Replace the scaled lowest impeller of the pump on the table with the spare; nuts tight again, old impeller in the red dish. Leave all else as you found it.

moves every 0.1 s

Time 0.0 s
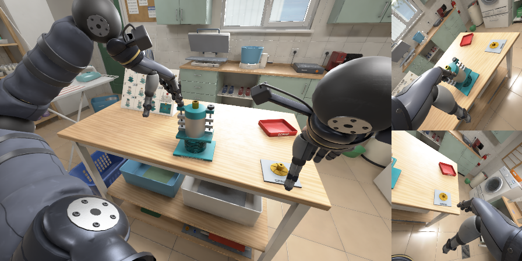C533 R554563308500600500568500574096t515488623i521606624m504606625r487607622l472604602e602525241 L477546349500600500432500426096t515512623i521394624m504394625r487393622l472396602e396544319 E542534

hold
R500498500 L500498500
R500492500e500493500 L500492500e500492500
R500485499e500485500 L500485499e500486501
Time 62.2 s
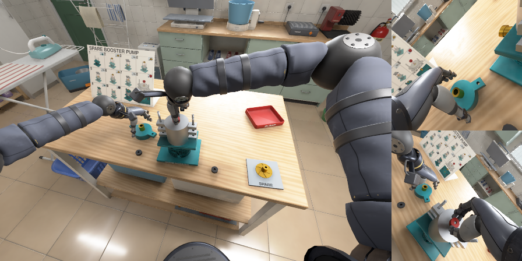C547 R481595351501600500469500595018t517529624i523562625m505563625r490540560l479540554e569532320 L435633377500600500455500411096t515512623i521395624m504394625r487394622l473399604e386567287 E494548

R500499500500452501500t500528489i498485495m500485494r500501497l500500498 L500498500
R501499500500458501500t500530488m500485493e523505495
R501500500500461501500i498485494r500501498l500501499
R500500501500462500500r500501498l500501499
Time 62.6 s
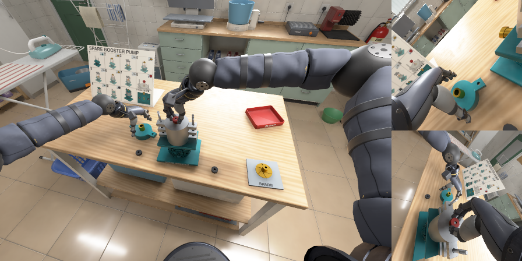C547 R481595351500600500417500556017t517529624i524561625m506563625r490541558l479540552e579536318 L435632377500600500455500411096t515512623i521395624m504394625r487394622l473399604e386567288 E494548

R501500501499463500500e502520503
R501500501499462500500
R500500501500459500500t499529488i497486495r499502499l500501499
R500499501499457500500e477522508
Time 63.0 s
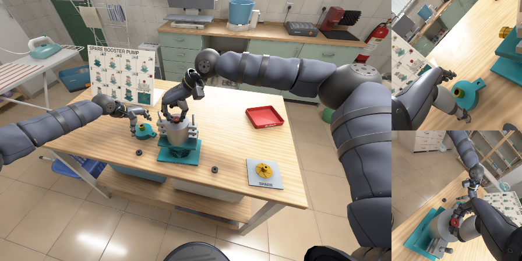C547 R481595351500600501400500501017t517529624i524561625m506562625r490542556l478541551e577546320 L435632377500600500455500411096t515512623i521395624m504394625r487394622l473399604e386567288 E494548

R500500501499454500500
R500500501499451500500
R500500501499449500500e449506506 Le500500500
R500500501499450500500t498525490i497487495m500487494
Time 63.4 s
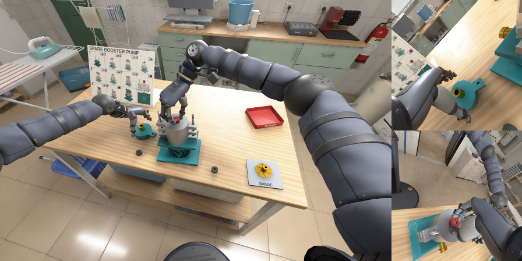C547 R481595351500600501424500435017t517530624i524561625m506563625r489543556l478542551e560552323 L435632377500600500455500411096t515512623i521395624m504394625r487394622l473399604e386567288 E494548

R499499501499466500500t499511497i499494498m500494498
R499499500499489499500t500499500i500501500m500501500
R500500500500516499500t500498500i500501500m500502500
R500500500500540499500t499497500i500503500m500503500e545499499
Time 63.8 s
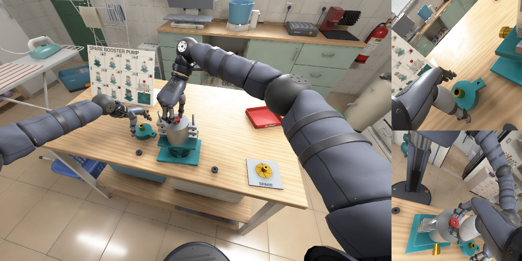C547 R481595351500600500438500422022t518528624i525564626m506565626r489543556l478542551e554552324 L435632377500600500455500411096t515512623i521395624m504394625r487394622l473399604e387567288 E494548

R501500500500552500500t499497500i500503500m500504500
R501500500500555500500t499494500i499507500m500505500r500498504l500499503e552487492
R500500499499551501500t498496500r500499504e542477490
R499499498499545501500i499504500r500498507l501498506
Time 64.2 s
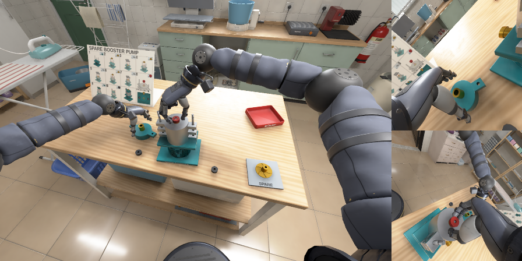C547 R481595351501600501402501479030t517524624i524569626m506569625r490542558l478541552e574546321 L435632377500600500455500411096t515512623i521395624m504394625r487394622l473399604e386567288 E494548

R499499499500542501500r500500504l501499504e517468491
R499500499500539501500i500499500r500500504l500500503
R500499499500537501500r500500502l500500502
R500500499500536500500r500500502l501499502
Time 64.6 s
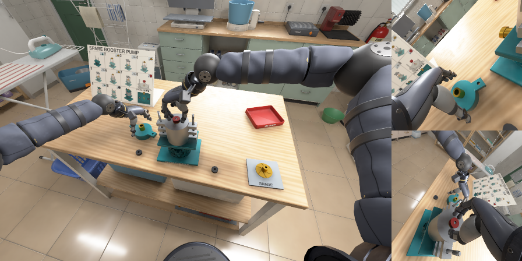C547 R481595351500600500408500539034t516522624i524571626m506570625r490541563l478540557e579533317 L435632377500600500455500411096t515512623i521395624m504394625r487394622l473399604e386567288 E494548

R500500500499537500500l501499502e490486499
R500500500499539500500r500500501e489506505
R499500501500542500500t499504501i500494500m501495500r500499502e482510508
R500500501500548500500
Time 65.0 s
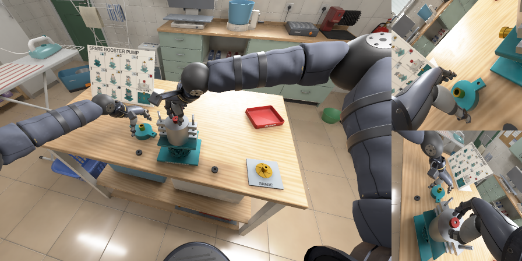C547 R481595351500600500450500587032t515523624i524569626m506569626r490541565l479539559e573532318 L435632377500600500455500411096t515512623i521395624m504394625r487394622l473399604e386567288 E494548

R499499500500553500500i500493500m500495500
R499499499500556499500t500506500i500493500m500494500e449492503
R499500499500550499500t500506500i500494500m500494500 L499500499
R500500499500528499500t500504499i500498499m500499499
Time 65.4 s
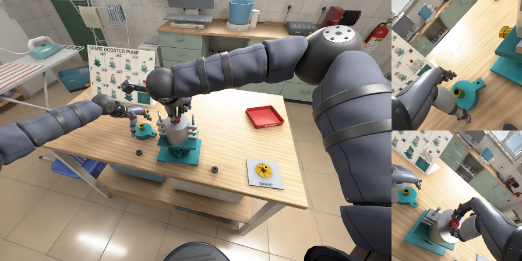C547 R481595351499600501525500597021t514527625i524562626m507564626r490540566l479539559e555529320 L435632377501600500455500411096t515512623i521395624m504394625r487394622l473399604e387567288 E494548

R501500499499502499500t502510497i499494498m499494497r500500499
R501501499499474499500t505522492i498489495m499488494r500500497l500501498e521500500
R501500499500454500500t506532487i497483494m499483492l501500497
R501499499500446500500t504532487r500500497l501501497e548507497
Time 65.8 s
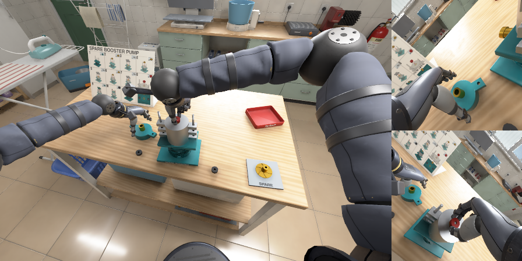C547 R481595351500600500495500600018t516529624i525561625m506563625r490540564l479539558e562530320 L435632377500600500455500411096t515512623i521395624m504394625r487394622l473399604e386567288 E494548

R501499500500446500500m500484493r500500497l501501498
R500500500500452500500t501531488i496484494r500500497l501501498e534506494
R500499500500457501500r500500497l500500498e524505495
R500499500499459501500
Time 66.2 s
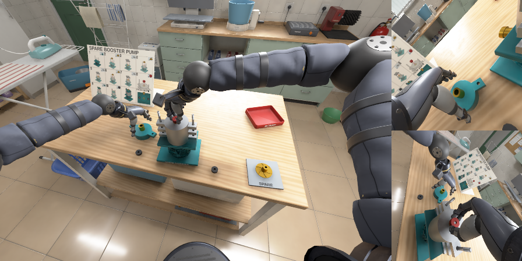C547 R481595351500600500430500571018t516529624i525561625m506563625r490540561l479540555e577533318 L435632377500600500455500411096t515512623i521395624m504394625r487394622l473399604e386567287 E494548

R500500501499461501500r500501497l500500498
R500500501500463501500e506520502
R500500501500463500500
R500500501500461500500t501531487r500501498l500501498e491524506
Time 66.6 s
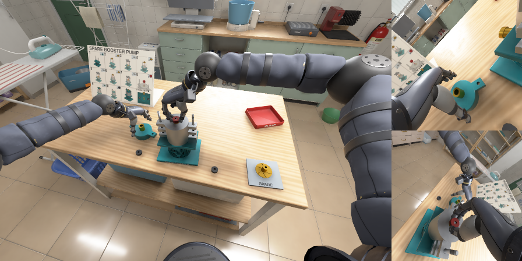C547 R481595351500600501402500522018t516529624i524561626m507563625r490541558l479540553e579542319 L435632377500600500455500411096t515512623i521395624m504394625r487394622l473399604e386567288 E494548

R500500501499459500500
R500500501499454500500
R500500501499448500500r500501499l500501499e457515509
R500500501500445500500 Le500496501
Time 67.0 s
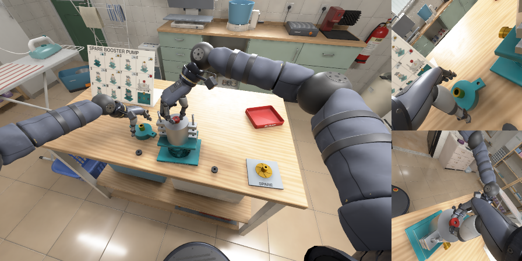C547 R481595351500600500411500455018t516530624i525561626m507563625r490542557l478541551e567550323 L434632377500600500455500411096t515512623i521395624m504394625r487394622l473399604e386567288 E494548

R499499501500446500500t500526490i497486495m499486494
R499499501499463500500t500511497i499494498m500494498
R499500500499487499500t500499500i500501500m500501500r500499500l500499500
R500500500500516499500t499498500i500502500m500502500
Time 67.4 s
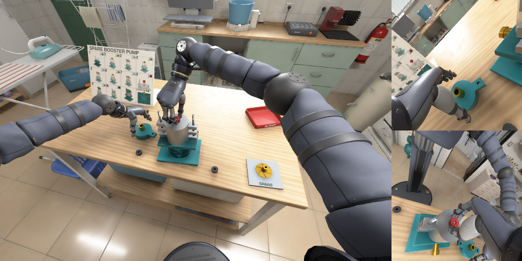C547 R482595351499600500446500416019t518528624i525562626m507564626r490542556l478542551e551551323 L435632377501600500455500411096t515512623i521395624m504394625r487394622l473399604e386566288 E494548

R500500500500540499500t499497500i499503500m500503500e544499499
R501500500500552500500t499497500i499503500m500504500
R501499500500555501500t499494500i499508499m500506500r500500503l501499503e553489492
R500498499499551501500t499496500m500504500r500499504e542478490
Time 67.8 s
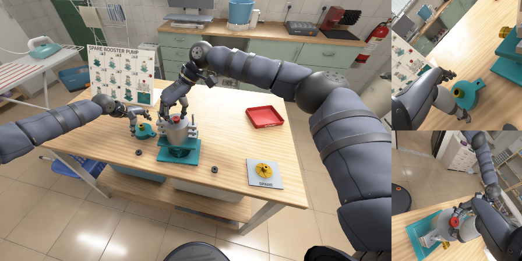C547 R481595351501600501408501460026t516525624i525566626m507568626r490541556l478541551e571549322 L435632377500600500455500411096t515512623i521395624m504394625r487394622l473399604e386566288 E494548

R499499498499545501500t499498500i499505500r500499507l501499506e528470490
R499500499500541501500i499500500
R499500500500539501500r500500504e507464491
R500499500500537500500i500499500l500500502
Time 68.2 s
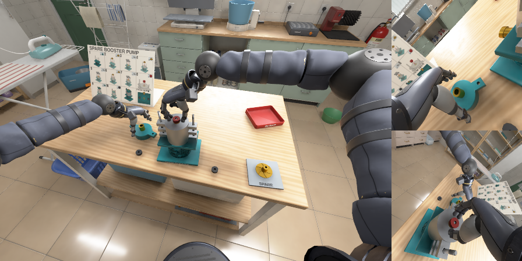C547 R481595351500600500405500533034t515522624i523571625m507571626r490540564l479540557e579535318 L435632377500600500455500411096t515512623i521395624m504394625r487394622l473399604e386566288 E494548

R500499499500536500500r500500502l500500502
R500500499500537500500e490487499
R499500500499539500500e489509506
R500500501500542500500t500505500i500495500m500494500r500500501l500500501e482510508
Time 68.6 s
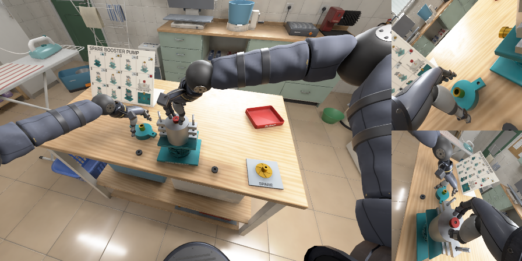C547 R481595351500600500437500577034t515522624i524571626m507571626r490540565l479540559e575529318 L435632377500600500455500411096t515512623i521395624m504394625r487394622l473399604e386566288 E494548

R500500501500548500500
R499500500500554500500t500505500i500494500m500494500e456493505
R499500500500556500500t500505500i500494500m500494500
R499500499500549499500t499500500i500494500m500494500e454496501
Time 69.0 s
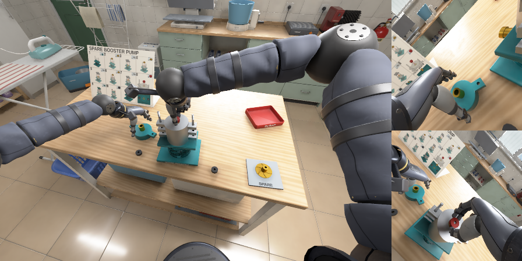C547 R481595351499600500508500600023t515526625i524565626m507564626r490540566l478539560e559528320 L435632377500600500455500411096t515512623i521395624m504394625r487394622l473399604e386566288 E494548

R500500499500528499500i500494500m500500499
R500500499499503499500t502510498i499496499m499494498r500500499
R501500499499474499500t504523493i498492497m499489495r500500497l501500498
R501500499499454500500t504530490i498488495m499485494e542503499
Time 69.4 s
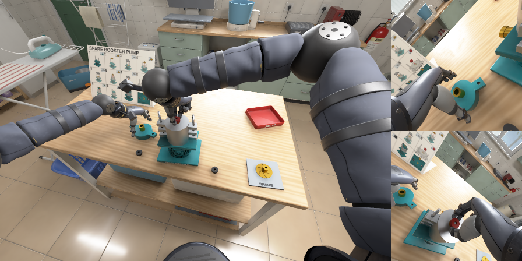C547 R481595351500600500515500599020t515527625i523562626m506563626r490540565l479539559e557528319 L435633377501600500455500411096t515512623i521395624m504394625r487394622l473399604e387566288 E494548

R501500499500446500500t503525492i499489496m500488495r500500497l501500497
R500500500500446500500t501526491i498487495m500488494r500500497e545508495
R500500500500452500500t501528489i497485494m500486493l500500498e534505494
R500499500500458501500t501531487i497484494m499485493r500500497l500500498
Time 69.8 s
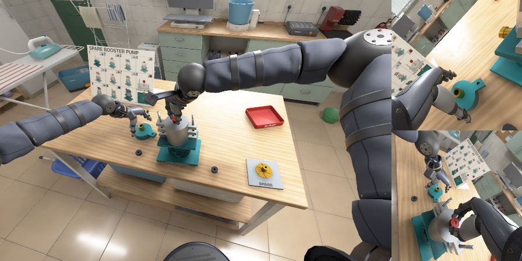C547 R481595351501600500442500581019t516529624i524563625m506562625r491540561l479540556e574530318 L435632377500600500455500411096t515512623i521395624m504394625r487394622l473399604e386566288 E494548

R500499500500461501500t501532487l500500498
R500499500500462501500r500500497l500501498
R500499500500463500500t501531487l500501498
R500499501500462500500e499533506
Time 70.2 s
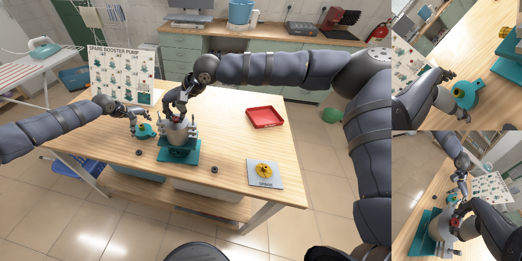C547 R481595351500600500407500536018t516529624i524563625m505562625r491540558l479540554e579538318 L435632377500600500455500411096t515512623i521395624m504394625r487394622l473399604e386566288 E494548

R500500501500461500500r499501498l500501498
R500500501500459500500
R500500501500454500500
R499500501499449500500t499530488i497483494r500502499l500501499
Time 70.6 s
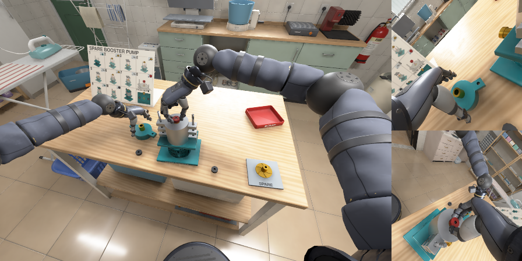C547 R481595351500600501401500484018t517530624i524563625m505562625r490541557l478541552e572551322 L435632377500600500455500411096t515512623i521395624m504394625r487394622l473399604e386566288 E494548

R499500501499445499500e446507508
R499499500500445499500
R499499500500460500500
hold
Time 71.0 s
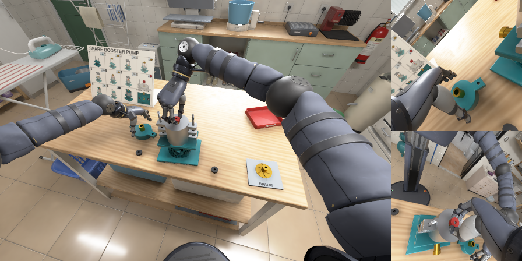C547 R482595351499600500444499417017t517530624i525563625m505562625r490543556l478542551e552553323 L435633377500600500455500411096t515512623i521395624m504394625r487394622l473399604e386566288 E494548

R499499500500496499500
hold
Rt498530488
hold
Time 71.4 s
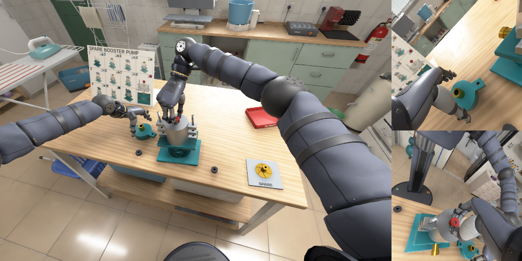C547 R481595351499600500447499415017t517530624i525562625m505562625r490543556l478542551e549553323 L434632377500600500455500411096t515512623i521395624m504394625r487394622l473399604e386566288 E494548

hold
hold
L499501500
Rt497530488
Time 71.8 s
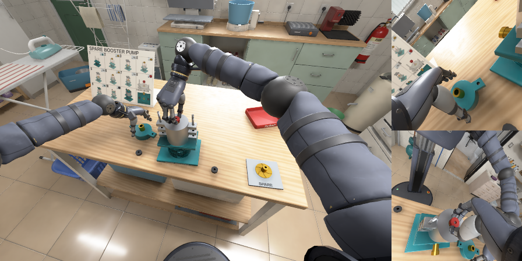C547 R481595351499600500447499415017t516530624i525562625m505562625r490543556l478542551e549553323 L434633377500600500455500411096t515512623i521395624m504394625r487394622l473399604e386566288 E494548

hold
hold
Rt498520493i497489496m500490495
R499499500500505499500t500505499i499498499m500497499
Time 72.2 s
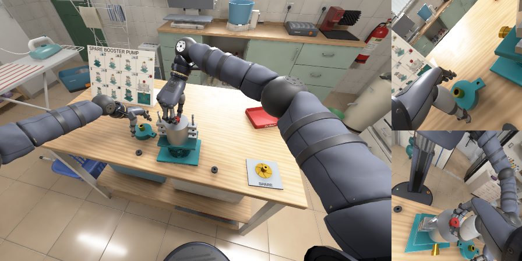C547 R481595351499600500447499415018t515529624i525563625m505562625r490543556l478542551e549553323 L434633377500600500455500411096t515512623i521395624m504394625r487394622l473399604e386566288 E494548

R499500500500524499500t501499500i500501500m500501500e528499501
R499500501501543499500t501498500i500502500m500502500 L499500501
R501500500500553500500t501498500i500503500m500504500e556494495
R501499499500555501500t501496500i500505500m500506500r500500501l500500501
